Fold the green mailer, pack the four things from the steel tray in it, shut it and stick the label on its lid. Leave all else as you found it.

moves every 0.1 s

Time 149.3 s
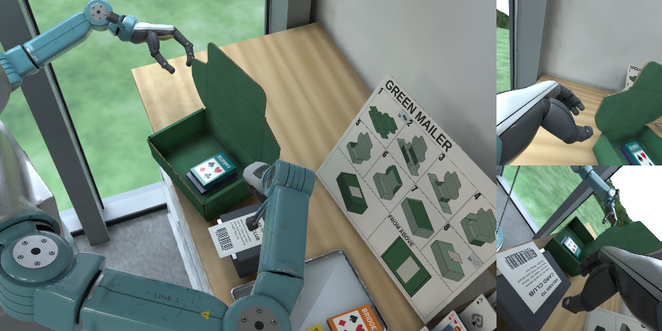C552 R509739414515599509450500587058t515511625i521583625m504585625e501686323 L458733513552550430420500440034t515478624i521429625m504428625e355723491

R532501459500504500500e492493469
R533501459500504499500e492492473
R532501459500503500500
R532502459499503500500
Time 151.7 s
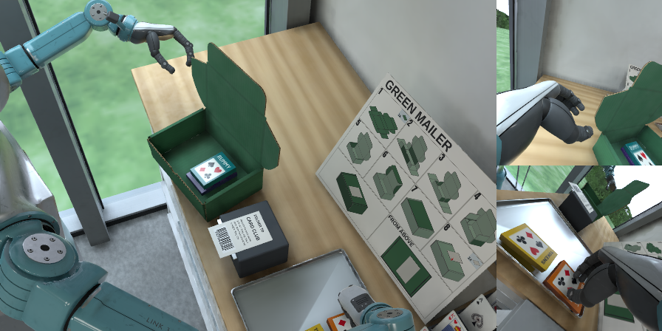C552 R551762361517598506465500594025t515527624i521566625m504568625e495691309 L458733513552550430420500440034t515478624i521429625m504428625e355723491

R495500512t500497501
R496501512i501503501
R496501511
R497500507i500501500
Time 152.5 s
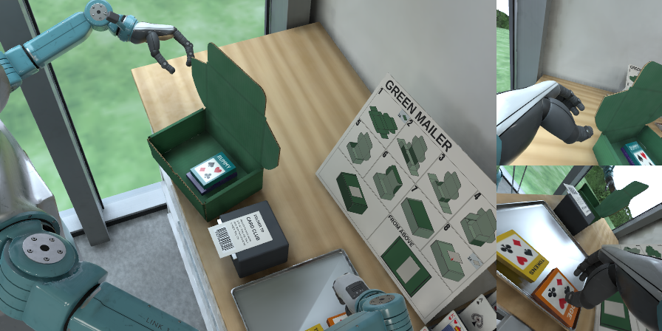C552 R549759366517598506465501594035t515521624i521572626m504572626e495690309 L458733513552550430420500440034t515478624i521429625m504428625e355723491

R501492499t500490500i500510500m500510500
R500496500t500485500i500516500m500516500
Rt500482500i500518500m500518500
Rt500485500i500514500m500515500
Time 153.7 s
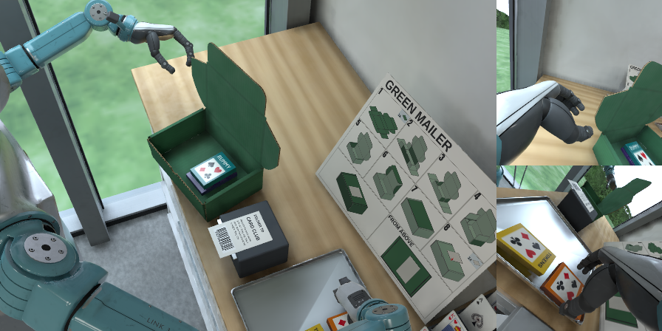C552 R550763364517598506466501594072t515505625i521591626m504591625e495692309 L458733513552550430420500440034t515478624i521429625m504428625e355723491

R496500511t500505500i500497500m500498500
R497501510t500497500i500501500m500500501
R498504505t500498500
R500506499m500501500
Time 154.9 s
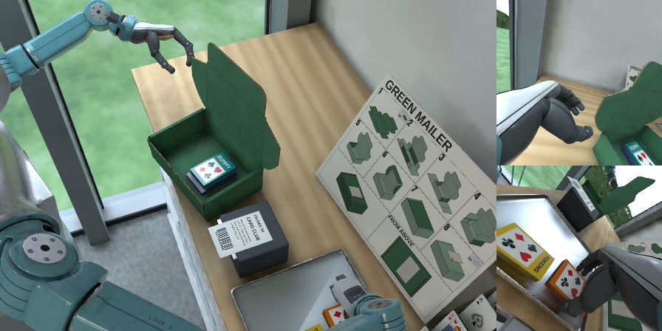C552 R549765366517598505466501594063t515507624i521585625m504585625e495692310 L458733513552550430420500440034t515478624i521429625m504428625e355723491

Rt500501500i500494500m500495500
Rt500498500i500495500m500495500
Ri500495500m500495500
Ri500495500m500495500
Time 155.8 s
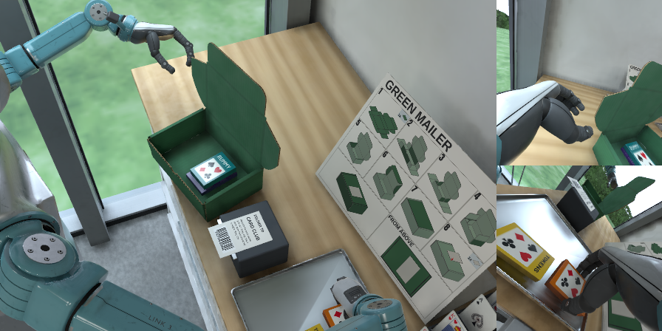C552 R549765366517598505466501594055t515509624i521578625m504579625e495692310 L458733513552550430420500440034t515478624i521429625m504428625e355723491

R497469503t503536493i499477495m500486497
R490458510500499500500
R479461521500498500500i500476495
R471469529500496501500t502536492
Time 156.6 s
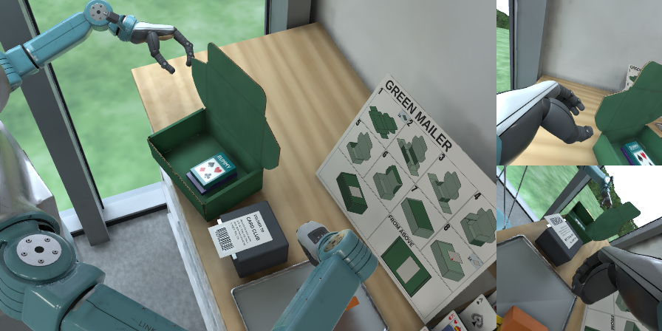C552 R530742385516598507459501591000t517545617i521555621m504561622e494683305 L458733513552550430420500440034t515478624i521429625m504428625e355723491

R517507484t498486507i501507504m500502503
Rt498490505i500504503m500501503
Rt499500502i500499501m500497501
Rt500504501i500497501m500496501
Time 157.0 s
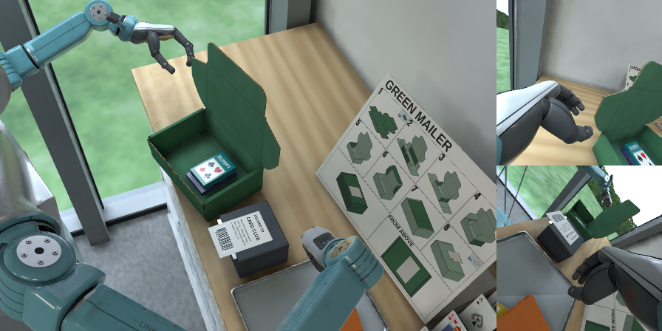C552 R534743381516598507460500592013t515533624i521560625m504562625e494683304 L458733513552550430420500440034t515478624i521429625m504428625e355723491

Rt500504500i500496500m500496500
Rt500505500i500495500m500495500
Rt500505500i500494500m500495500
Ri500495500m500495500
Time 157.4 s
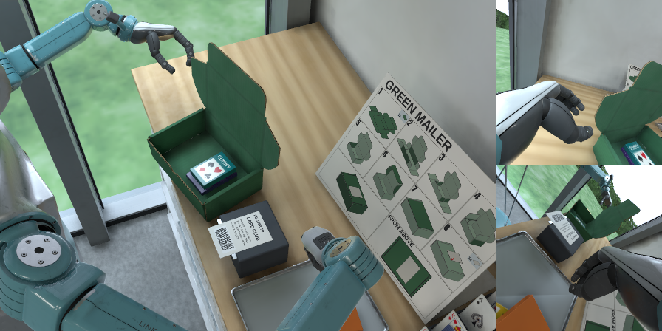C552 R534743381516598507460500592003t515538624i521556626m504557625e494683304 L458733513552550430420500440034t515478624i521429625m504428625e355723491

Rm500498500
R503503494499502502500t500492500i500508500m500506500
R507506486498505504500t500489500i500513501m500510500
R509508481497507505500t500495500i500506500m500504500
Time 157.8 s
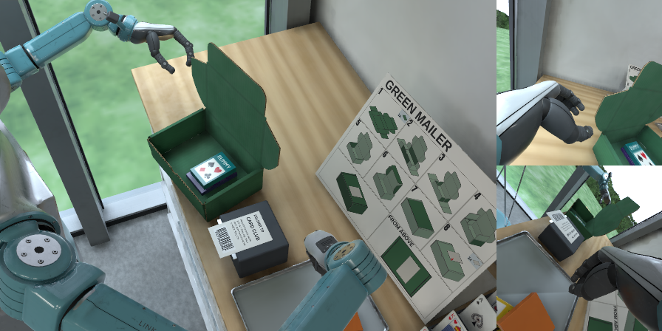C552 R535744380514599506462500593005t515537625i521556626m504558625e494683304 L458733513552550430420500440034t515478624i521429625m504428625e355723491

R510509480497508506500t500497500i500503500m500502500
R511509480497508506500t500497500i500502499m500502500
R511509480497508506500t500494500i500506500m500505500
R510510480497508506500t500496500i500504500m500504500
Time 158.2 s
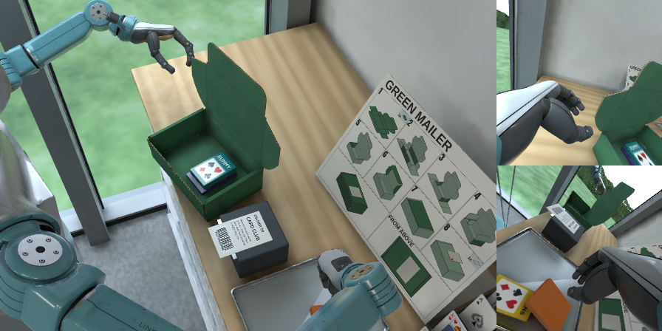C552 R539748370505600500474502597019t515530625i521564625m504564625e494684303 L458733513552550430420500440034t515478624i521429625m504428625e355723491

R509511481497508506500t500492500i500508500m500508500
R508517486497506504500t500488500i500511500m500512500
R505525492498503502500t500484500i500516500m500516500
R502529496t500482500i500518500m500518500
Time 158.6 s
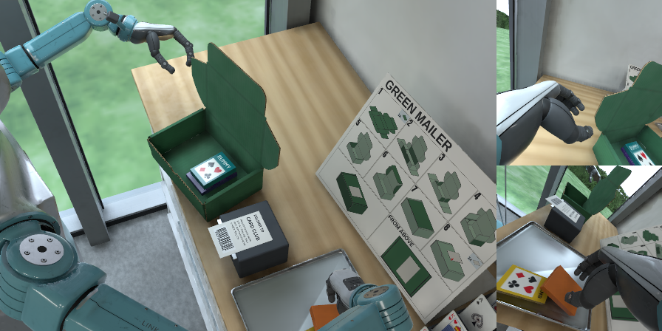C552 R542756363498600496483504598043t515518625i521576626m504576625e494687305 L458733513552550430420500440034t515478624i521429625m504428625e355723491

R501527498500500500500t500482500i500517500m500517500
R500519500
hold
hold
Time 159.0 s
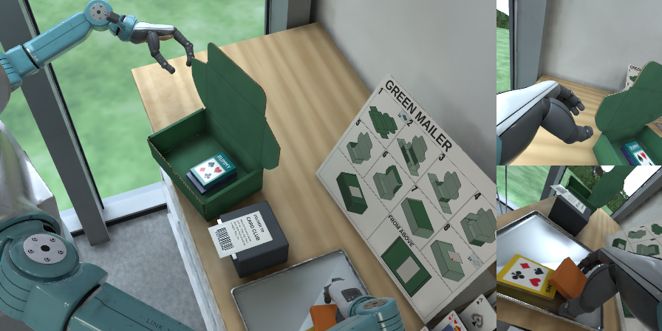C552 R542764363498600496483503598076t515501625i521592626m504592625e494690308 L458733513552550430420500440034t515478624i521429625m504428625e355723491

Rt500498500m500499500
Rt500503500i500496500m500495500
hold
Rm500495500
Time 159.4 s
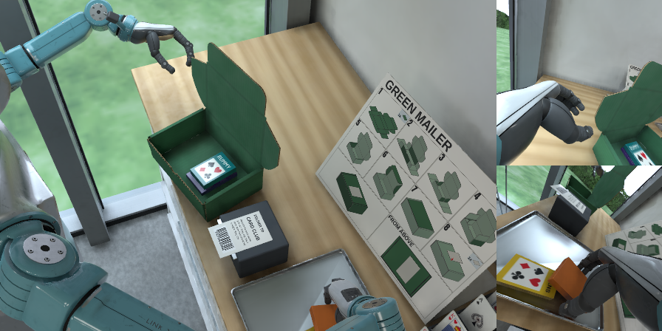C552 R542764363498600496483504598071t515503625i521589626m504588625e494690308 L458733513552550430420500440034t515478624i521429625m504428625e355723491

Rt500503500i500496500m500495500
Rt500503500i500496500m500495500
Rt500503500m500495500
Rt500503500i500496500m500495500
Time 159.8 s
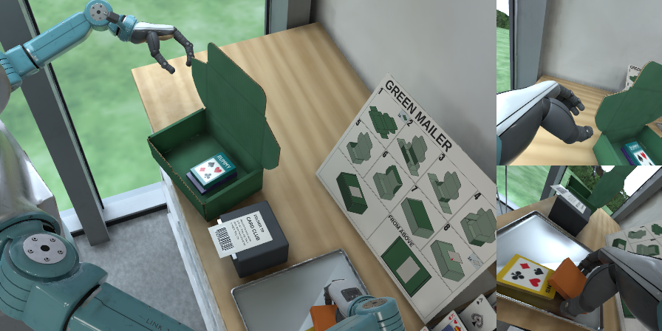C552 R542764363498600496483504598064t515506625i521585626m504583626e494690308 L458733513552550430420500440034t515478624i521429625m504428625e355723491

Rt500503500i500496500m500495500
Rt500503500i500496500m500495500
Rt500503500i500495500m500495500
Rt500499500i500495500m500500499
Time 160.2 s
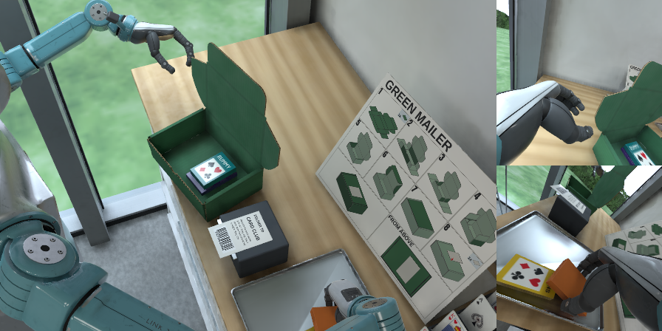C552 R542764363498600496483504598058t515507625i521580626m504579626e494690308 L458733513552550430420500440034t515478624i521429625m504428625e355723491

Ri500495500
Rt500503500i500499500m500498500
Rt501510500i500497500m500496500
Rt501515499i499494499m500494499
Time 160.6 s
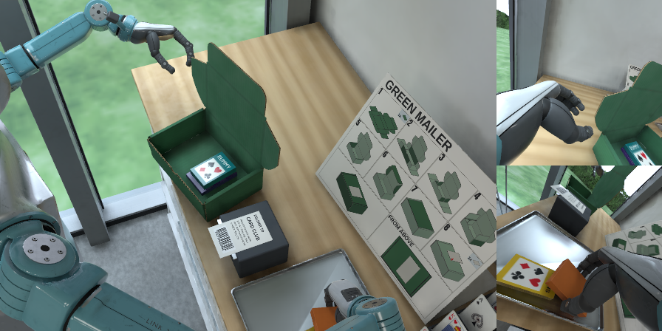C552 R542764363498600496483504598057t515507625i521579626m504579626e494690308 L458733513552550430420500440034t515478624i521429625m504428625e355723491

Rt501515499i499493499
Rt500515499i500491499m500494499
R500495500m500493499
R500487500t500514499
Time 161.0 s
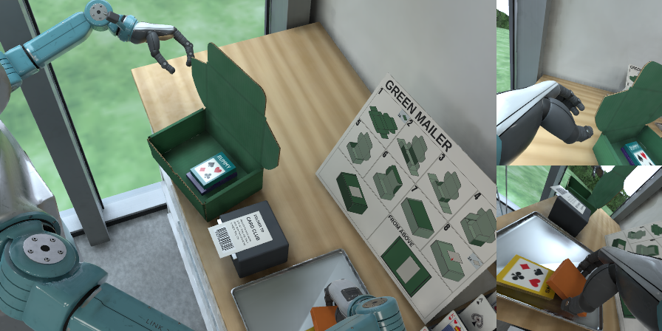C552 R542762363498600496483504598055t515509625i521579626m504579625e494690307 L458733513552550430420500440034t515478624i521429625m504428625e355723491

R499477502
R498468504
R491467513500498500500
R482471525501496499500
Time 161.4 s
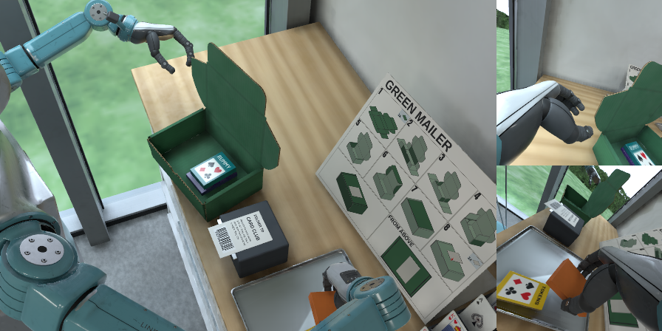C552 R540750367499600496481504598055t515508625i521578626m504578625e494685304 L458733513552550430420500440034t515478624i521429625m504428625e355723491

R475476534502494498500
R472479538502494498500
R470483541502494498500e505495508
R469486542502493498500
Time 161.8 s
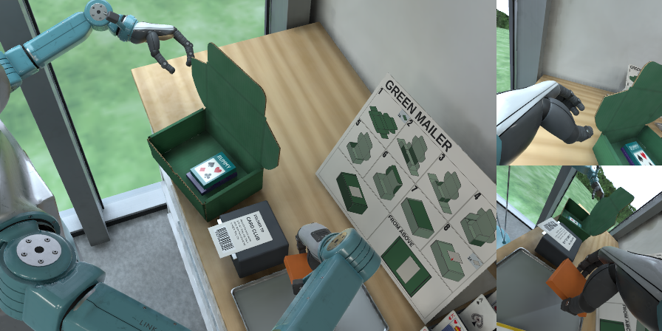C552 R528742384502600499472502596055t515508625i521578626m504578625e494683305 L458733513552550430420500440034t515478624i521429625m504428625e355723491

R469490543502493498500
R469495543502494498500
R468498543502494498500
R468499543502493498500
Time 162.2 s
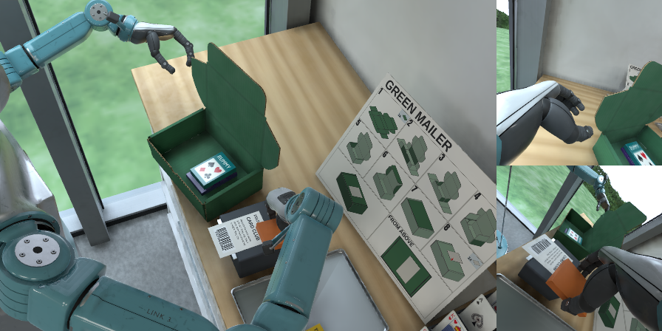C552 R514740402506600501463501593055t515508625i521578626m504578625e498685313 L458733513552550430420500440034t515478624i521429625m504428625e355723491

R468498544502493498500e509503528
R469498544502494498500e509502533
R470498545502494497500e508503536
R471499545502493497500
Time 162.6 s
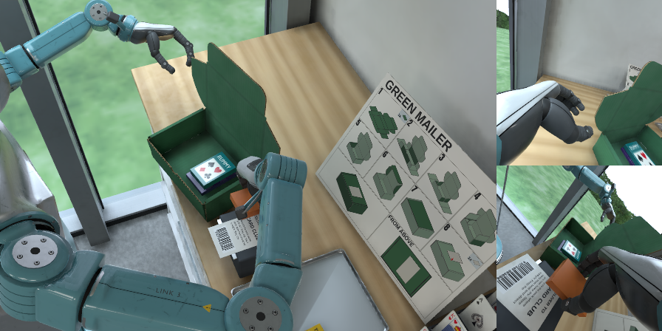C552 R502739421509599504454500589055t515508625i522578626m504578625e501686326 L458733513552550430420500440034t515478624i521429625m504428625e355723491

R471499546502493498500
R472499546502494498500
R471501545502494498500
R470503544502494497500e496502544
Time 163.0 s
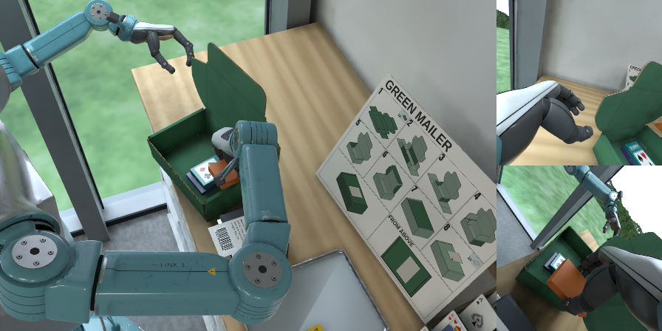C552 R489740441511599507446500584055t515508625i522578626m504578625e502689345 L458733513552550430420500440034t515478624i521429625m504428625e355723491

R471509541502494497500e493503542
R473515537502494498500
R478526528501496499500
R485537518
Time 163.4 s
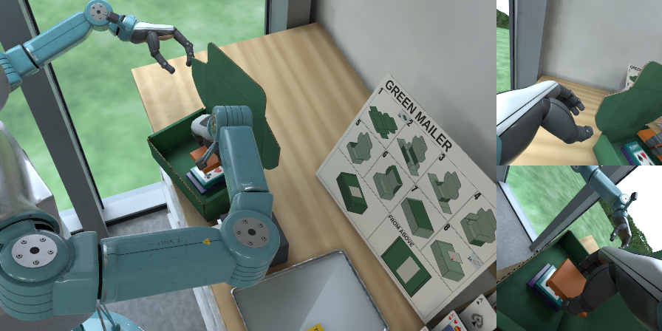C552 R479748455514599510441500580055t515508625i522578626m504578625e498692361 L458733513552550430420500440034t515478624i521429625m504428625e355723491

R493538510
R497531503t500514499i499492499
R499518500t500507500i500496500m500497500
Rt500499500i501500500m500501500
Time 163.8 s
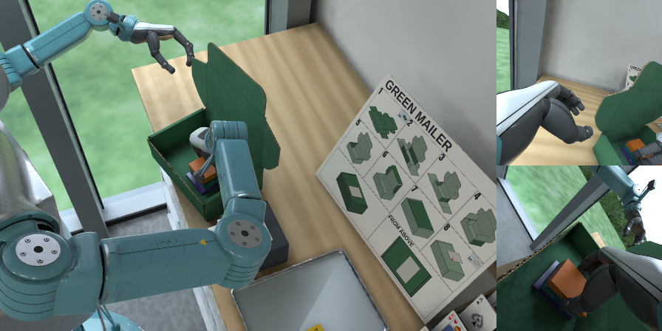C552 R478759457513599510441500580056t515508625i521578626m504578626e495699364 L458733513552550430420500440034t515478624i521429625m504428625e355723491

R501501500i500501500
Rt500498500i500502500m500502500
Rt500498500i500502500m500502500
Rt500497500i500503500m500503500
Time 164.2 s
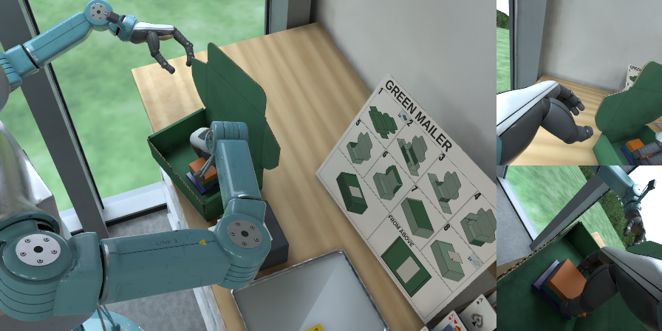C552 R478759457514599510441500580061t515505625i522581626m504581626e495699364 L458733513552550430420500440034t515478624i521429625m504428625e355723491

Rt500492500i500512500m500512500
Rt500489500i500515500m500515500
Rt500492500
Rt500498499
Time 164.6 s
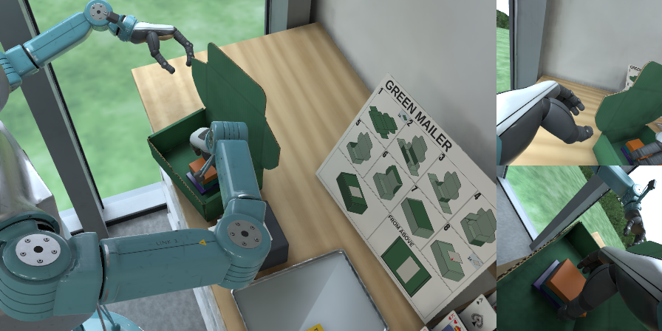C552 R478759457514599510441500580085t515495625i522595626m504595626e495699364 L458733513552550430420500440034t515478624i521429625m504428625e355723491

Rt500502500
hold
hold
R500478500
R501458498t500502500i499499500m500498500e510477496
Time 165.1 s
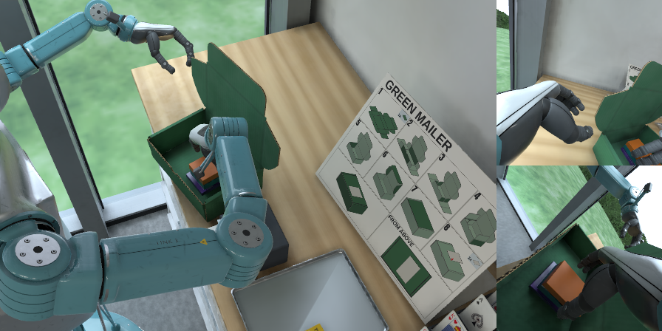C552 R478753457514599510441500580084t515497625i522596626m504596626e495698364 L458733513552550430420500440034t515478624i521429625m504428625e355723491

R505456489t500501500i499500500m500500499e513475487
R510467477500501500500t500506501i499498501m500498500
R517479465500502500500t500503500i500497500m500496500
R520487456t500506499i500491499m500492500
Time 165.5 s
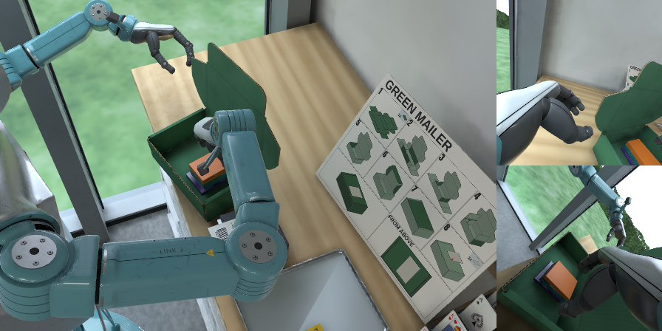C552 R483741445515598510442500582076t515502625i521593626m504593625e501690354 L458733513552550430420500440034t515478624i521429625m504428625e355723491

R520493452499502501500t500508499m500490500
R520496451t500503500i500492500m500495500
R520499451500502500500t500505500i500496500m500496500e500492450
R519500450500503500500t500504500m500499500
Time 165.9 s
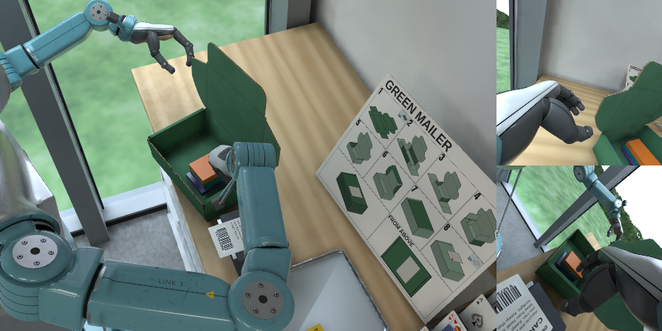C552 R492739424515598510445500583062t515508624i521584626m504585625e502687333 L458733513552550430420500440034t515478624i521429625m504428625e355723491

R519501450t500501500m500498500
R520501451499502500500t500502500i500498500
R522502452499502500500t499500500i501500500
R523502452499502501500t500501500
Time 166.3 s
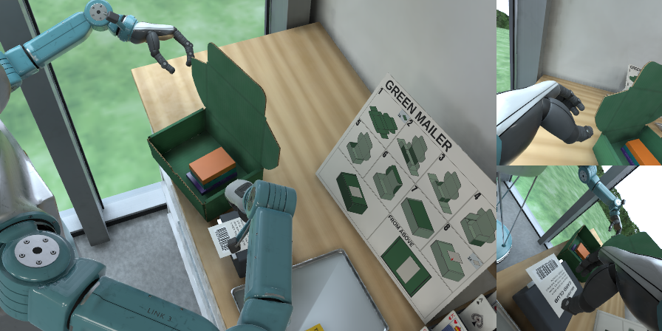C552 R499739406515598509447500585059t515510624i521583625m504584625e498685312 L458733513552550430420500440034t515478624i521429625m504428625e355723491

R524501452500502501500i500501500
R525501452500503500500
R525502453
R524505454499502500500
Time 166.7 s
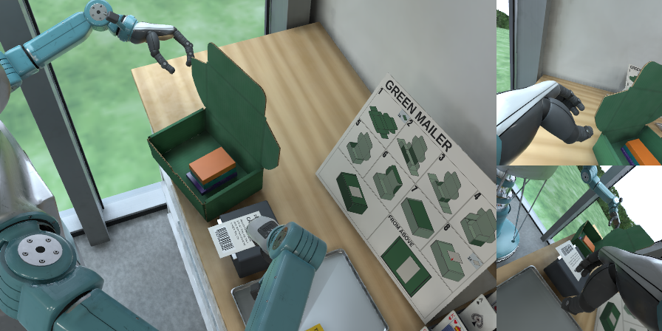C552 R511740383515598509450500587059t515510624i521584625m504584625e490681297 L458733513552550430420500440034t515478624i521429625m504428625e355723491

R524509455499503500500
R524513455
R523518457500502500500
R522523458500502500500
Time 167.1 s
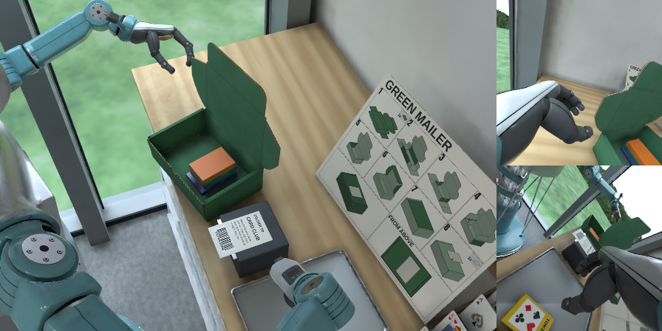C552 R521746364515598509453499588059t515510624i521584625m504584625e484678290 L458733513552550430420500440034t515478624i521429625m504428625e355723491

R521526459499503500500
R520525461
R512516475
hold
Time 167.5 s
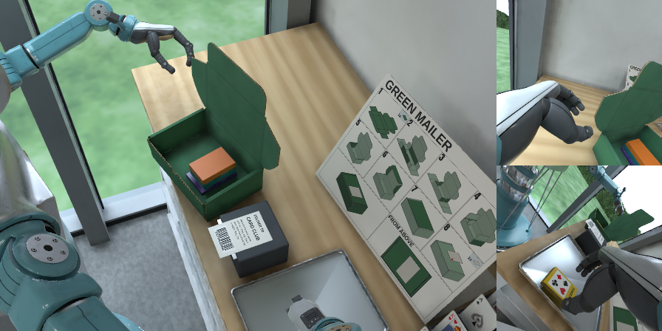C552 R527755351515599508455500589059t515510624i521584625m504584625e483678288 L458733513552550430420500440034t515478624i521429625m504428625e355723491

R501500500
hold
hold
R499516503
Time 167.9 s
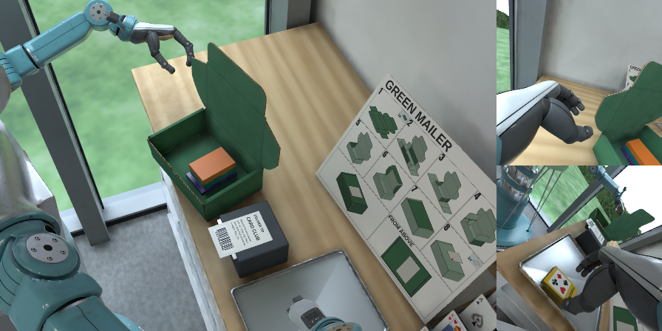C552 R527755351515599507455500589059t515510624i521584625m504584625e483678288 L458733513552550430420500440034t515478624i521429625m504428625e355723491

R497529506
R496524508
R495510510
R494503511e504499504
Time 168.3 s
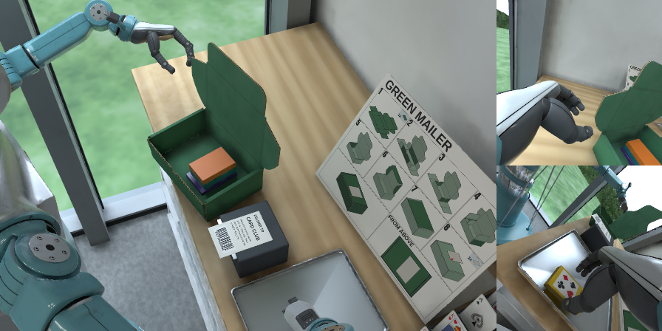C552 R526763355515599507455500589059t515510624i521584625m504584625e485682291 L458733513552550430420500440034t515478624i521429625m504428625e355723491

R494502510
R499504504
R501508496
R502506495
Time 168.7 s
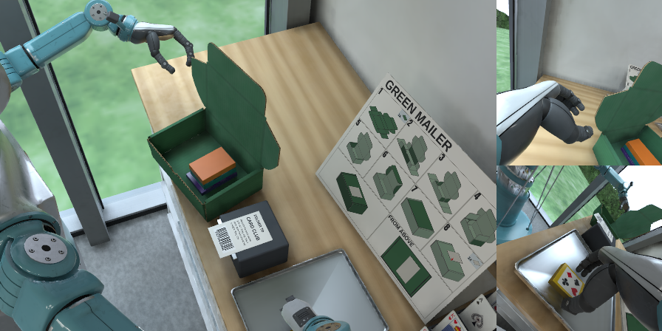C552 R525766356515599507455500589059t515510624i521584625m504584625e486682292 L458733513552550430420500440034t515478624i521429625m504428625e355723491

hold
hold
Rt500503500i500497500m500497500
Rt500505500i500495500m500495500
Rm500495500
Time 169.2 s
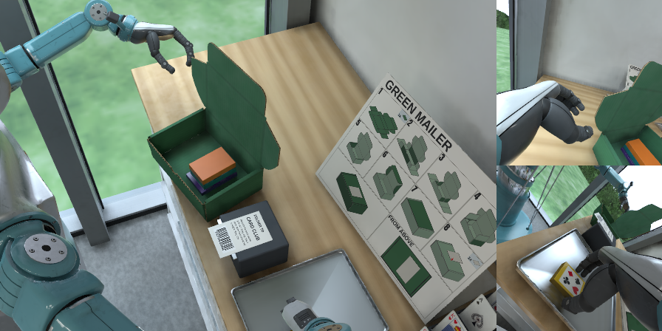C552 R525766356515599507455500589055t515512624i521581625m504582625e486682292 L458733513552550430420500440034t515478624i521429625m504428625e355723491

Rt500504500i500495500m500495500
Rt500504500i500495500m500495500
Rt500504500i500495500m500495500
Rt500504500i500495500m500495500
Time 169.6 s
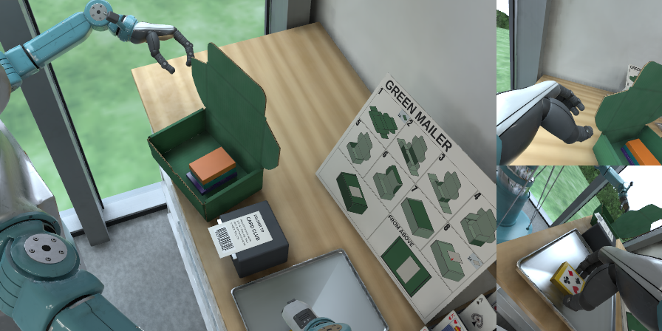C552 R525766356515599507455500589046t515516624i521576626m504576625e486682292 L458733513552550430420500440034t515478624i521429625m504428625e355723491

Rt500504500i500495500m500495500
Rt500502500i500498500m500499500
Rt500508499i500496499m500498499
Rt501514497i500493498m500497498
Rt501516497i500492498m500496498
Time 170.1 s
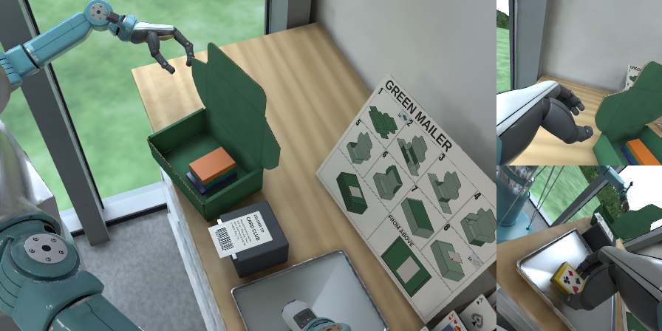C552 R525766356515599507455500589041t515518624i521573625m504574625e486682292 L458733513552550430420500440034t515478624i521429625m504428625e355723491

Rt501516497i500490498m500494498
R500499500
R500492500t500514498m500494499
R500483501
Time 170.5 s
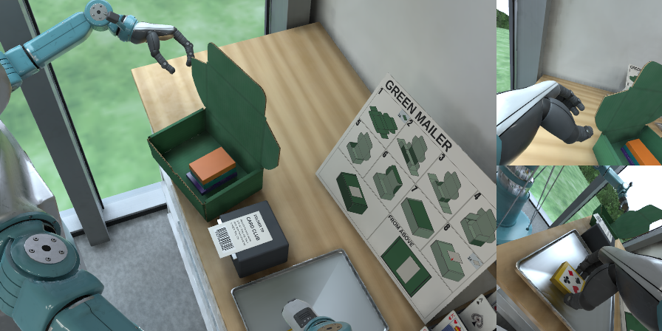C552 R525764356515599507455500589040t515518624i521573625m504574625e486682292 L458733513552550430420500440034t515478624i521429625m504428625e355723491

R499473503
R497467507
R491467518500499500500
R485471531500498500500
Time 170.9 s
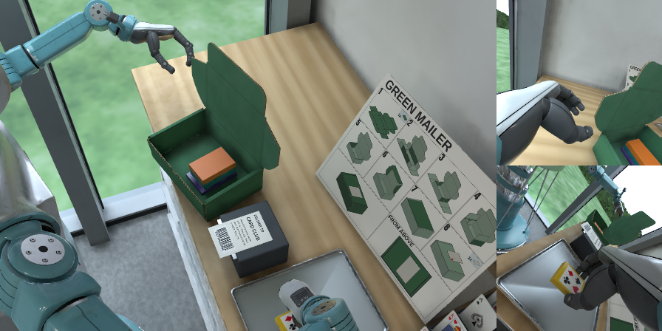C552 R522750361516599507454501589040t515518624i521573625m504573625e484678289 L458733513552550430420500440034t515478624i521429625m504428625e355723491

R480475539500497500500
R478478542
R477481544501498501500
R477486545501497501500t501515497
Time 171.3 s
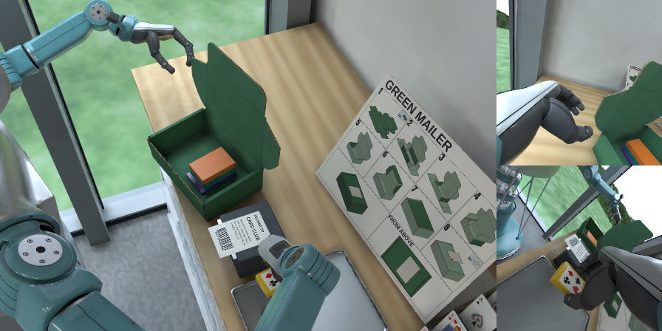C552 R513742379515599508451500587040t515518624i521573625m504573625e487679293 L458733513552550430420500440034t515478624i521429625m504428625e355723491

R477491546501497500500
R476495547500498500500e517507528
R475497548500498500500e518506533
R475498548500497500500
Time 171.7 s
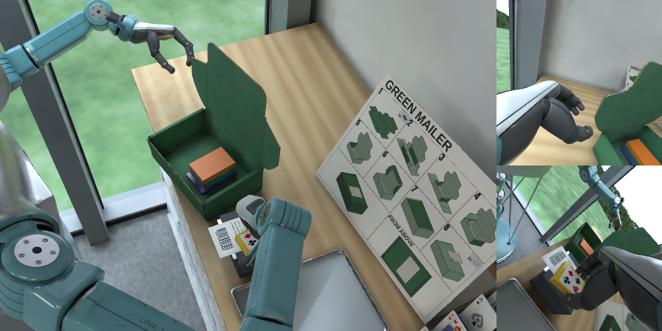C552 R503740399515599508448501585040t515518624i521573625m504573625e495682305 L458733513552550430420500440034t515478624i521429625m504428625e355723491

R476499548
R478499548501498500500
R478499549501498500500
R479499549501497500500
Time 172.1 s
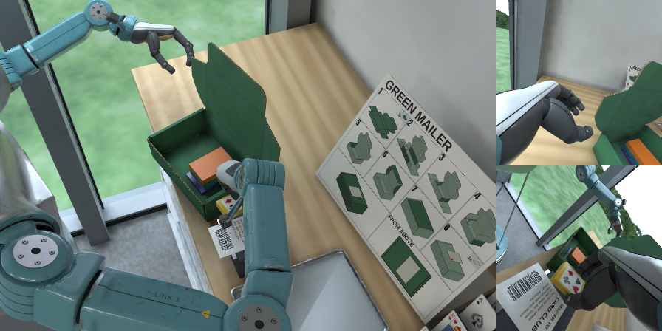C552 R494739420514599509445500584040t515518624i521573625m504573625e501686324 L458733513552550430420500440034t515478624i521429625m504428625e355723491

R480499550500497500500e506504549
R481500550500498500500e503501550
R480502549501498500500e499503550
R480505548501498500500e495506549
